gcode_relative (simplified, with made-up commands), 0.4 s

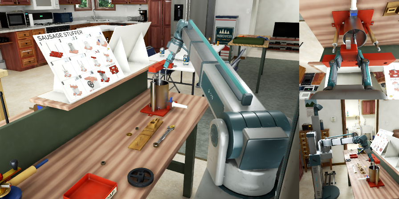R 551 -732 269, 38 0 -92, 1 100 0, 40. Base. Camera 48 573 603, 40 -84 -37, -90 -43 0

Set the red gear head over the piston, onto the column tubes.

G91 G1 X-0.9 Y-0.6 Z-9.8 A0.0 B0.0 C0.0 S29.9
